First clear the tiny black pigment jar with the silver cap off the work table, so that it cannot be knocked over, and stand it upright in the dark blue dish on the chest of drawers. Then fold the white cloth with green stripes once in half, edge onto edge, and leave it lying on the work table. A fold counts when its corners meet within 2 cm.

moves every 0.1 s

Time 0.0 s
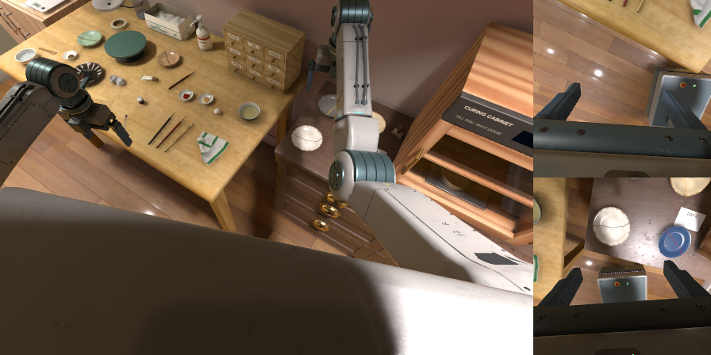C563 R548641395500600500598500478110e546608307 L391652361500600500598500478110e362604276

R501499498500500500492 L501498499500500500495
R506497495502500500500 L499497507502499500500
R514494489504501499477 L496495519505496499488
R524490481508502498500 L492492536509493499500
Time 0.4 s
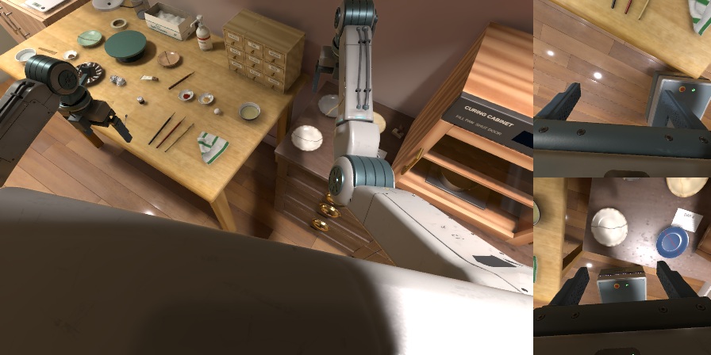C563 R551640393501600503598500478087e546610305 L390651366501600503598500481110e363604277

R533487473511503498480 L489489550512490498480
R540484468513503497500 L487487560515489498500
R544483466513504497487 L486486564516488499472
R544483467513504496500 L485486565517488500500
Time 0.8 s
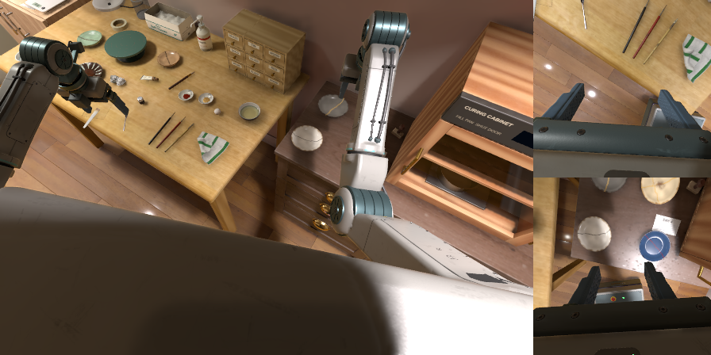C563 R564635383505598519596501474058e548622295 L385647387501598520600500495089e369608286

R542484468513504496494 L485486565517488500474
R536486472511503496500 L484486565517488501500
R528489478509502497500 L484485566516487502493
R518493486 L484485566516487502500
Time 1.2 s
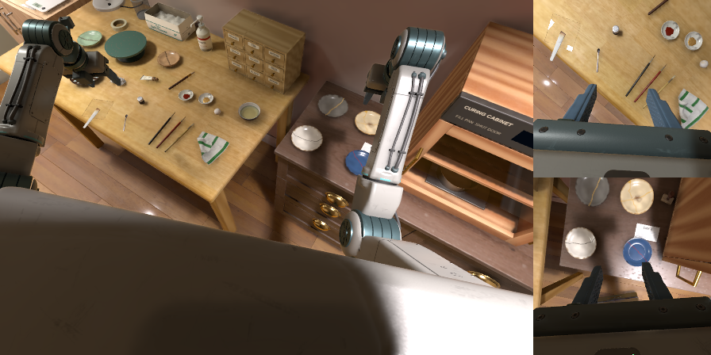C563 R576630374510594532596500470052e553630285 L379643411496592539600500510067e378611299

R510496493 L484485566517488503492
L483485564517488503500
L483486562516488504497
L485486553514489504500
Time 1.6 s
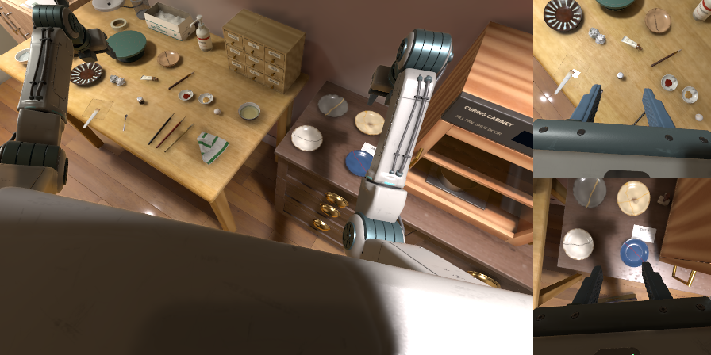C563 R577630372510594532596500470052e555631284 L373639434487583554597500524056e390609313

R500499498 L489488541511492504500
R500499498501500500500 L494491525507495503500
L498494512
hold
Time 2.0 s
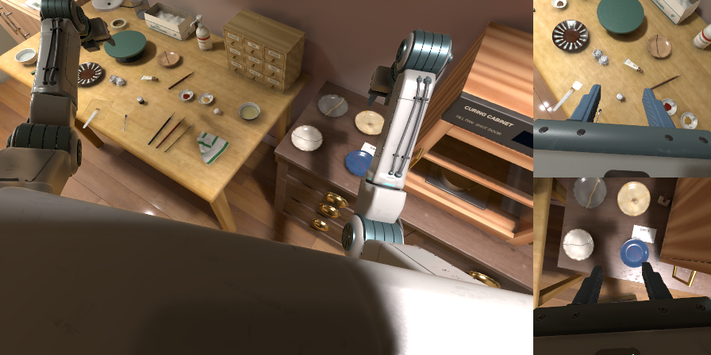C563 R577630372510594533596500470052e554631283 L371637443481578560595500530056e396605321

hold
L500498498
R501499499
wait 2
R502498498 L501496497
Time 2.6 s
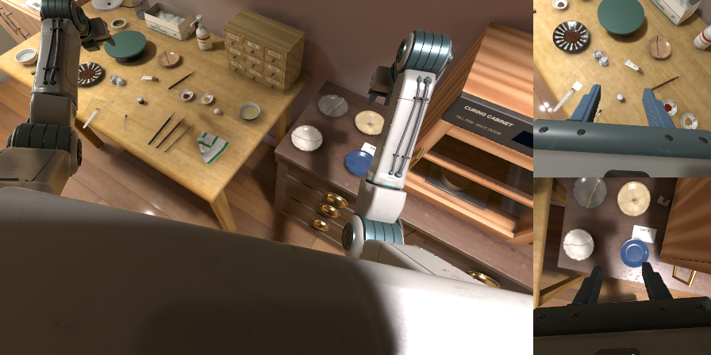C563 R577630372510594533596500470052e554631283 L371637443481578560595500530056e396605321

hold
R502498498
hold
hold
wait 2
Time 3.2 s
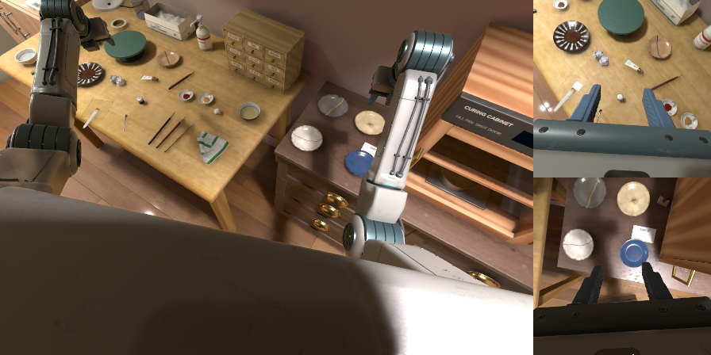C563 R577629372510594533596500470052e555631283 L371636443481578560595500530056e396605321

R501502498e500503502 L501501498e502503502
R501507498e500508502 L501506498e502508502
R501514499e500514502 L501513498e502515502
R501519499e500519502 L500518499e502520502
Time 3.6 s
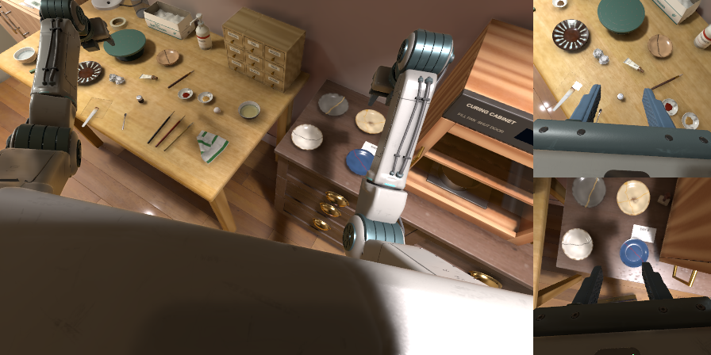C563 R577629372510594533596500470052e555632283 L371636443481578560595500530056e396606321

R501525499e500523501 L500524499e502524502
R501529499e500526499 L501528499e503526502
R501531499e500526499 L501529499e503526502
R501528499e500526500 L501527498e503526502
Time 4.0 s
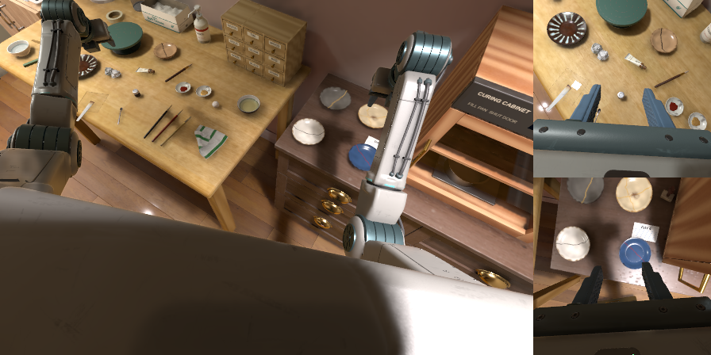C563 R578631372510594533596500470052e555632283 L371637443481578560595500530056e396606321

R501525498e500525501 L501524498e502525502
R500524498e500524502 L501523498e502525502
R500524498e500524501 L501523499e502524502
R500524499e500524502 L501523499e502524502
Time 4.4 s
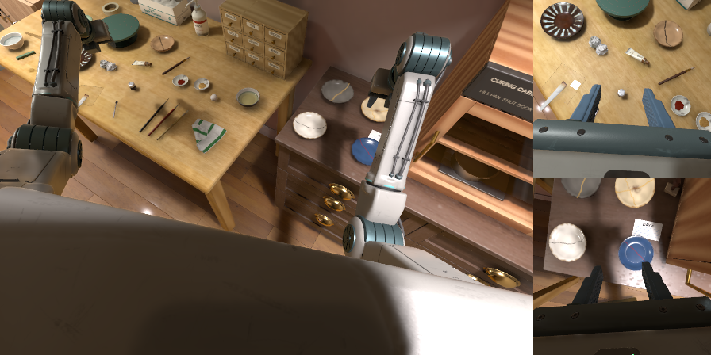C563 R577631372510594533596500470052e555632282 L371638443481578560595500530056e396606321

R501524499e500524502 L501523499e502524502
R501524499e500524502 L501523499e502525502
R501525499e500525501 L501524499e502525502
R501524499e500524502 L500523499e502525502
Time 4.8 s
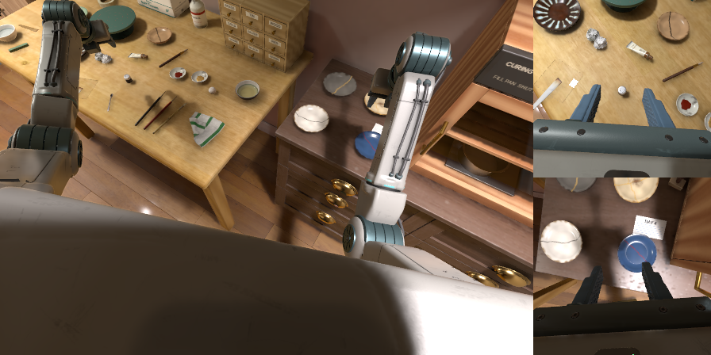C563 R577631372510594533596500470052e555632283 L371638443481578560595500530056e396606321

R501524499e500524502 L500523498e502525502
R501523499e500524502 L500522498e501525502
R501525498e500525501 L501524498e502525502
R500524498e500524501 L501523499e502525502
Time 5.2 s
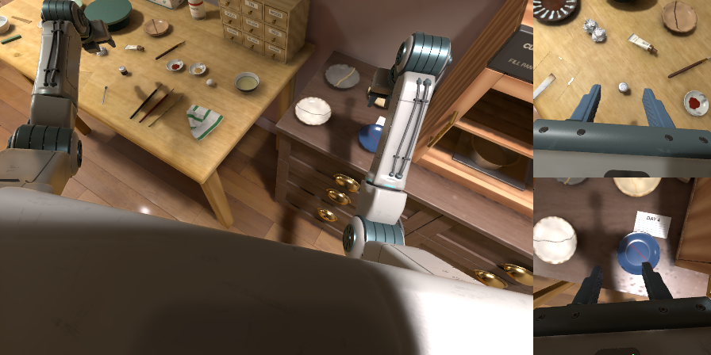C563 R578631372510594533596500470052e555632283 L371638443481578560595500530056e396606321

R500524499e500524501 L501523499e502524502
R500524499e500524502 L501523499e502524502
R501524499e500524501 L501523499e502525502
R501524499e500525501 L501523499e502525502
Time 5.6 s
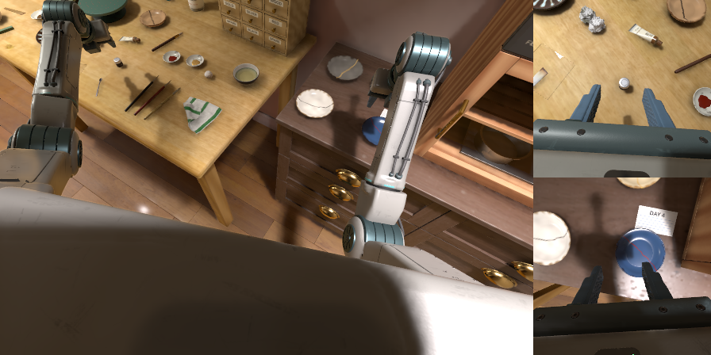C563 R577631372510594533596500470052e555632283 L371638443481578560595500530056e396606321

R501521499e500524503 L501520499e501524502
R501517499e501522505 L501516499e500523502
R501511499e500515504 L500510499e501516502
hold
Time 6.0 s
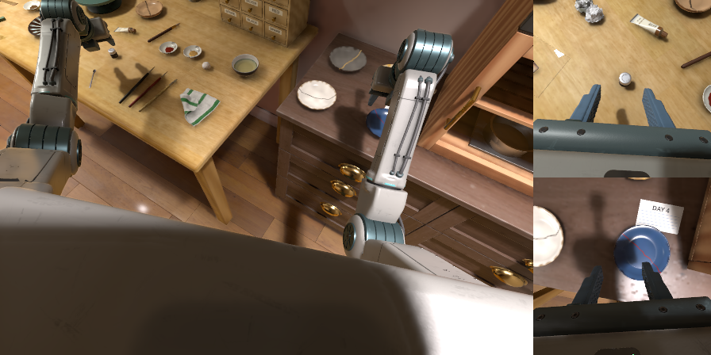C563 R578629372510594533596500470052e555631283 L371636443481578560595500530056e396605321

hold
hold
hold
hold
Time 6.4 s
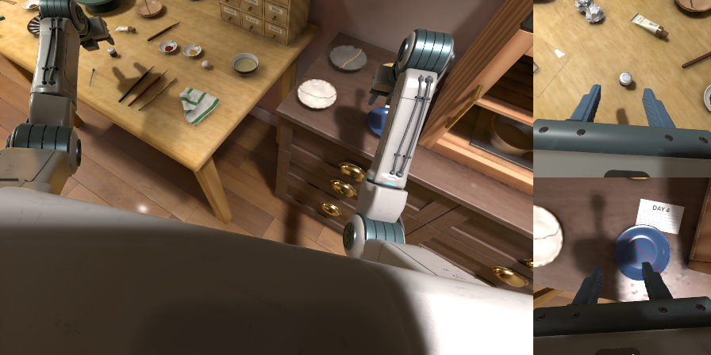C563 R578629372510594533596500470052e555631284 L371636443481578560595500530056e396605321

L501507504500500500497
L501515509
L501522514
L501524516
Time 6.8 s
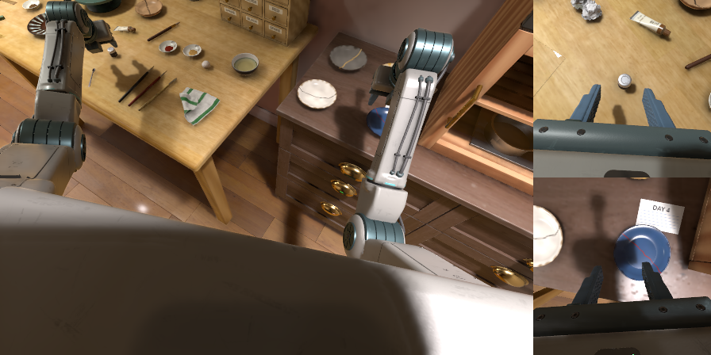C563 R578629372510594533596500470052e555631284 L371641446481578560595500530056e399604324

L500521515
L499518512501499500491
L498514510
L498511508
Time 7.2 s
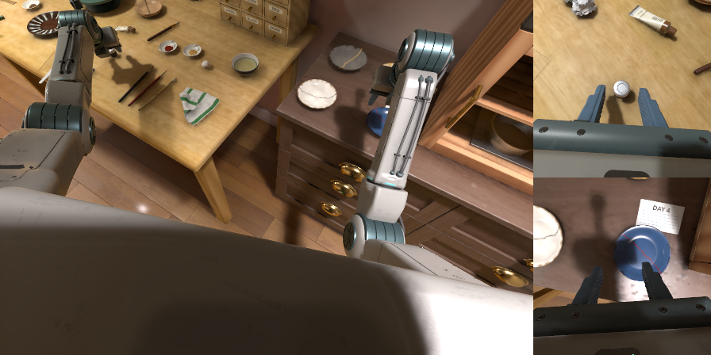C563 R578629372510594533596500470052e555631284 L370649451481578560595500531044e404599330

L499506505
hold
hold
L500497498500500500460
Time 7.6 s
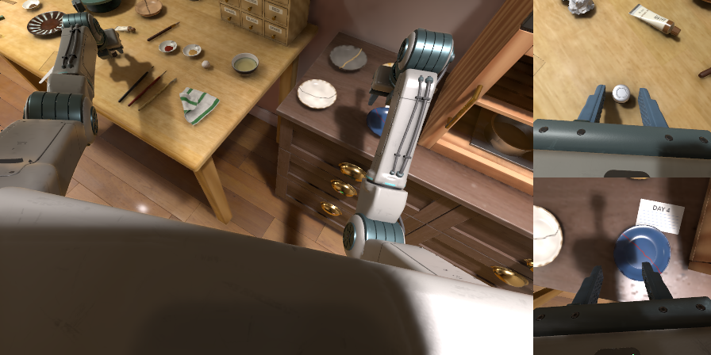C563 R578629372510594533596500470052e555631283 L370651453481578560595500531044e405597333

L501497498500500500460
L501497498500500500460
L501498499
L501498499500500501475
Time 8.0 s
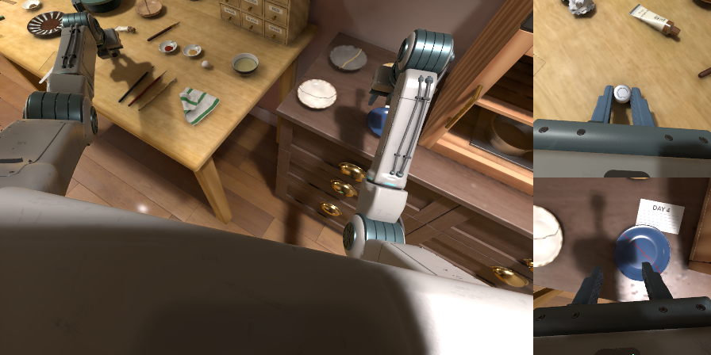C563 R578629372510594533596500470052e555631284 L370651453481578560595500531023e405597333

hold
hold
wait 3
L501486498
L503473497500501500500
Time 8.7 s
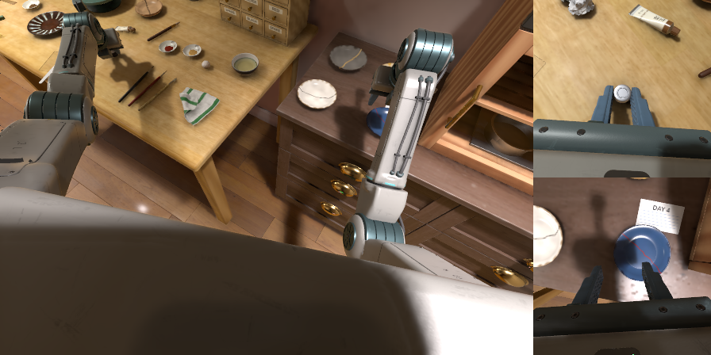C563 R578629372510594533596500470052e555631283 L370650453480578560595500531023e405597333

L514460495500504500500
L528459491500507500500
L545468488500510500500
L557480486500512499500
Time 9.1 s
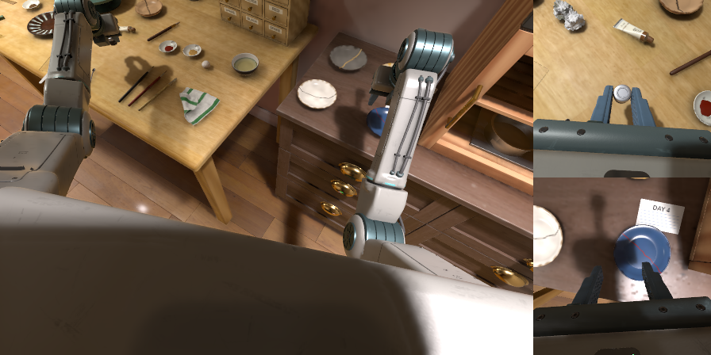C563 R578629372510594533596500470052e555631284 L378637451484578561597501524024e403602328

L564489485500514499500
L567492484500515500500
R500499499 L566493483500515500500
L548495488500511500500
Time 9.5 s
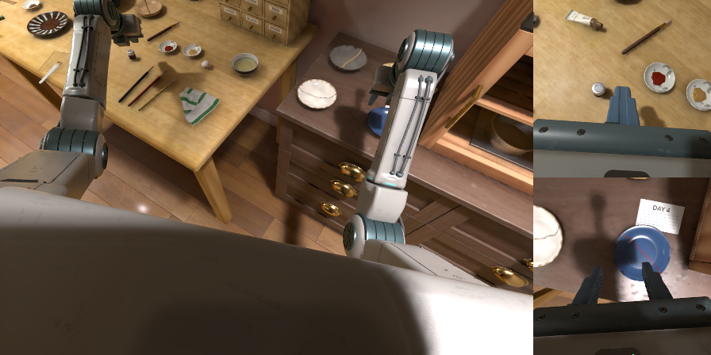C563 R578629372510594533596500470052e555631284 L401634445495578563600501507000e406611322

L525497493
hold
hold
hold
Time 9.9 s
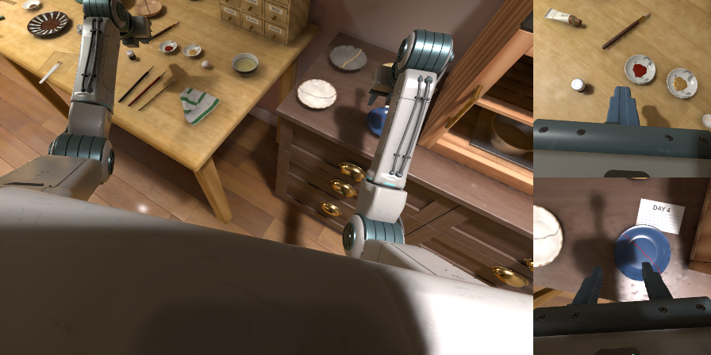C563 R577629372510594533596500470052e555631284 L407634444499578563600500502000e408613321

hold
L494500497500499500510
L486503496500497500529
L476506494500496500500
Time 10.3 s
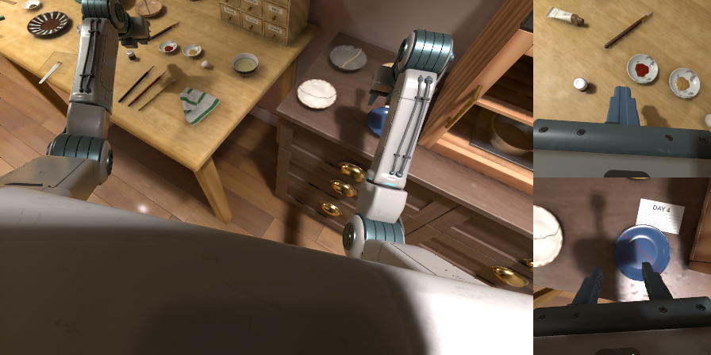C563 R577629372510594533596500470052e554631284 L405634443498578563600500503001e407613321

L470508494500495500540
L467509493500494500523
L468509493500494500513
L474506494501495500500
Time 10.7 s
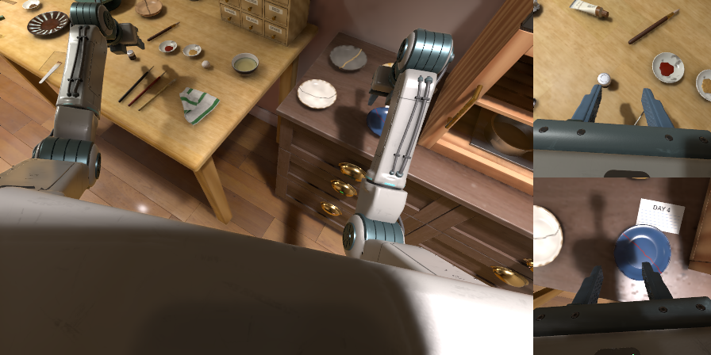C563 R577629372510594533596500470052e555631284 L394638442494578562600500510054e401613318

L481504495500496500500
L490501497
L496499498
hold
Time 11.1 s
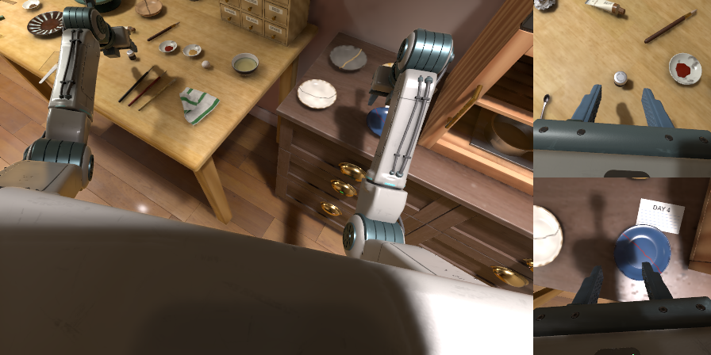C563 R577629372510594533596500470052e555631284 L388640441492578562599500513054e399612317

hold
L499507505501500500496
L498515512501500500493
L498520516500500500500
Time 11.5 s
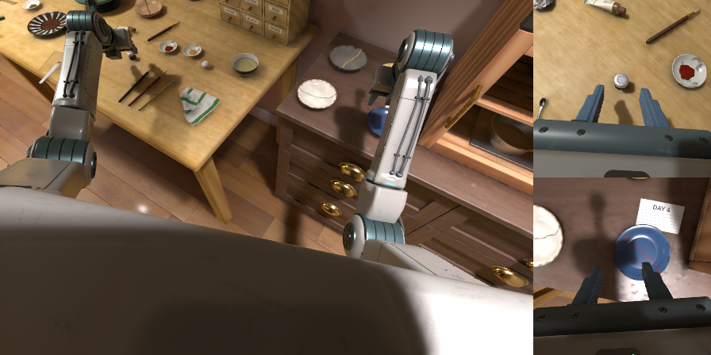C563 R577629372510594533596500470052e555631284 L388643443492578563599500513047e400612319

L498519516500500500497
L499516513
L499513510
L499507506
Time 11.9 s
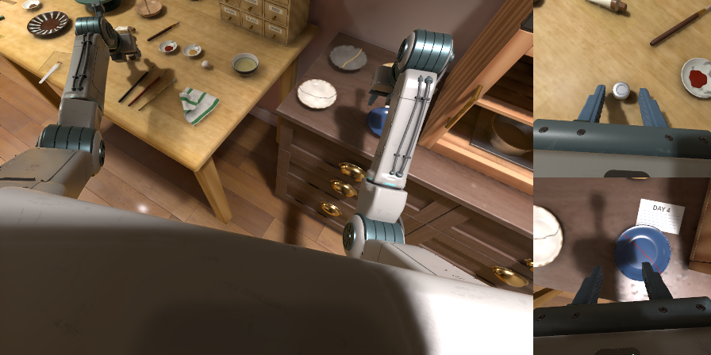C563 R577629372510594533596500470052e555631283 L387650448492578562599500513044e405609324

hold
hold
L501498499500500501460
L501498499500500501460
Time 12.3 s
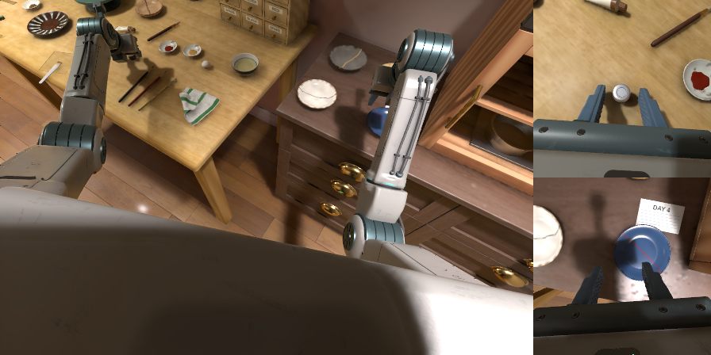C563 R577629372510594533596500470052e555631284 L387650449492578562599500513044e406608325

L501498499500500500460
L501498498500500500461
hold
hold
L500498499
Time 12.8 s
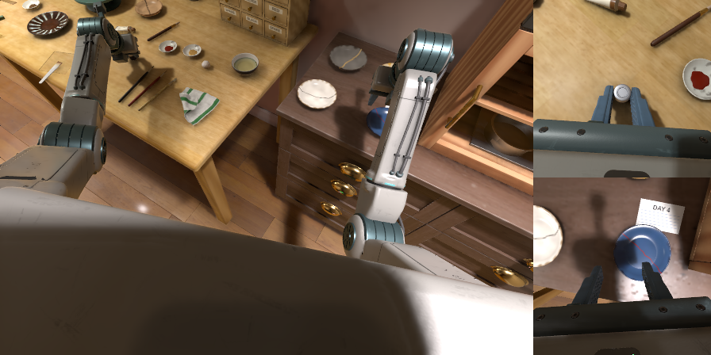C563 R577629372510594533596500470052e555631284 L387650449492578562599500513023e406609325

hold
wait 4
L501485499
L504471498500501500500
L516460496500504500500
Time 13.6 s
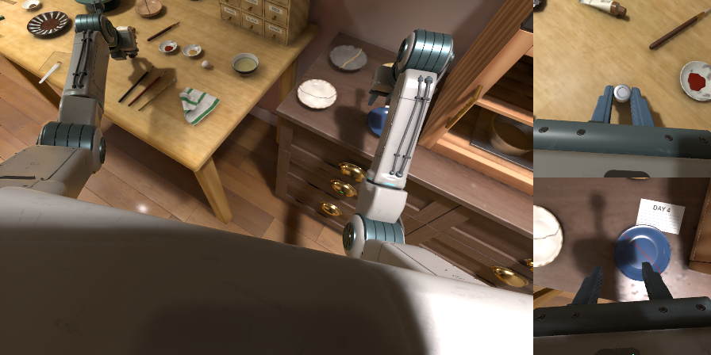C563 R577629372510594533596500470052e555631283 L387646449492578562599500513023e405608324

L531459492500507500500
L548469488500511500500
L560481485500514500500
L567490484500516500500
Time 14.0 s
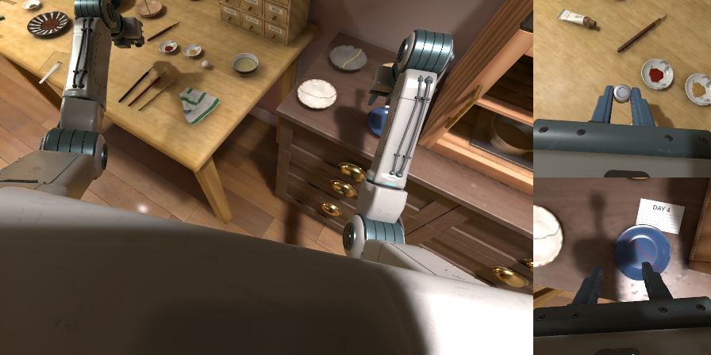C563 R577629372510594533596500470052e555631284 L402635445499578563600501501023e406612322

L568494484500517499500
L568494484500517499500
L568494483500517500500
L569493484500517500500
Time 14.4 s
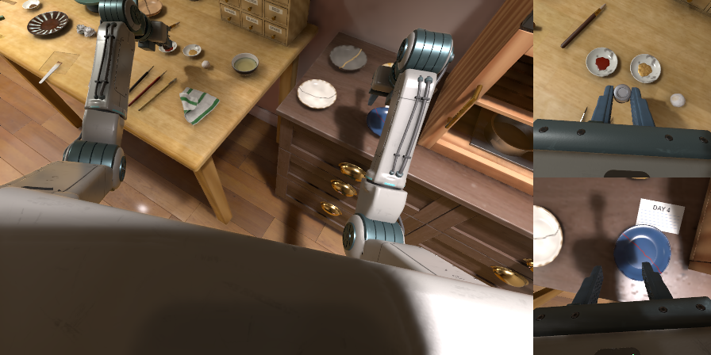C563 R577629372510594533596500470052e555631284 L426634440512578562598500481023e414618319

L569494484500516500500
L568495484500516500500
L568496484500516500500
L568496484500516499500
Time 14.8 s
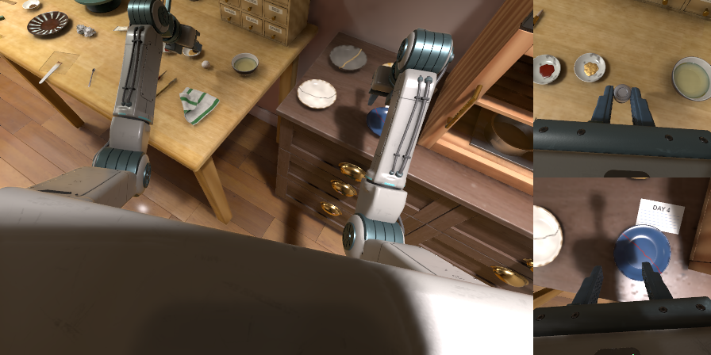C563 R577629372510594533596500470052e554631284 L450632434524578558592501461023e426623319

L569497484500516499500
L569497485500516500500
L568498486500516500500
L568499486500516500500
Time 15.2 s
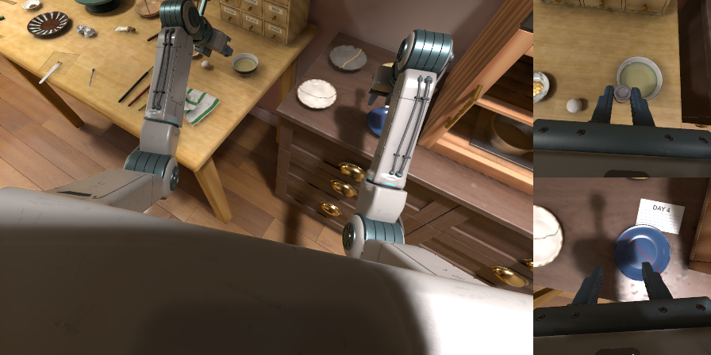C563 R577629372510594533596500470052e554631284 L475632429535578552583500444023e441625318

L568501486500516500500
L568502486500515500500
L568502486500515500500
L567502486500515500500
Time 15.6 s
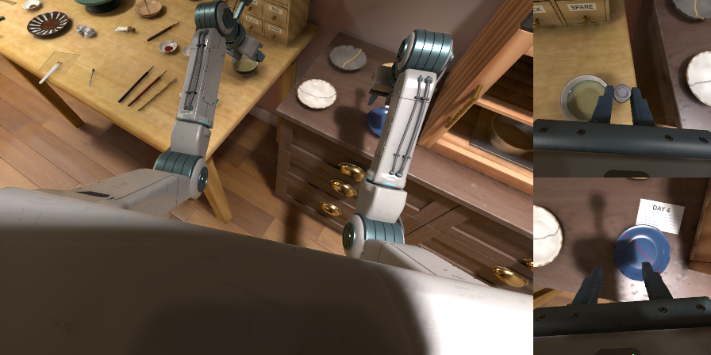C563 R577629372510594533596500470052e554631284 L499633424544578544570500429023e457624318

L567503487500515500500
L567504487500515499500
L567504488500515499500
L567504488500515500500
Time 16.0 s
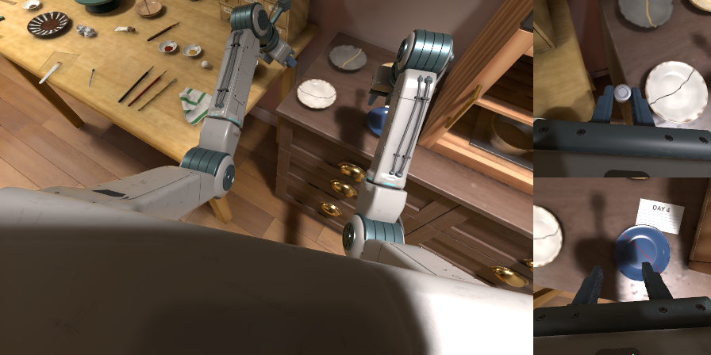C563 R577629372510594533596500470052e554631284 L523635420552578535556500417023e471620317

L567505488501515500500
L567504487501515500500
L566505487500515500500
L565504488500514500500
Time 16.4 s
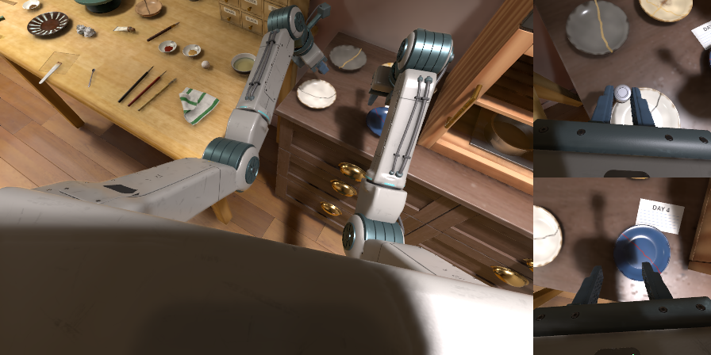C563 R577629372510594533596500470052e554631284 L547637415558578525539500408023e484613319

L561504488500513500500
L550503490500511499500
L537502492500509499500
L520500495
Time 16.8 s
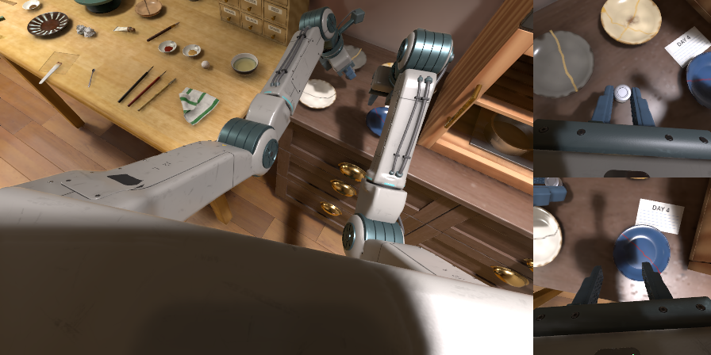C563 R577629372510594533596500470052e554631284 L566639412561578516525500403023e492603322

hold
hold
hold
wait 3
L498499500
